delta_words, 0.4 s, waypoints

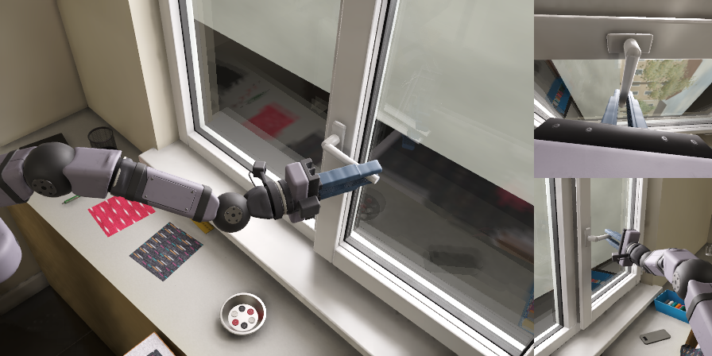R 200 631 657, 95 -7 31, -2 -99 -17, 17. Camera 1910, 0 70 71, 100 -1 0

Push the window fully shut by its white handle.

R right 8 up 22 away 9 cw 2 tipright 3 close 16
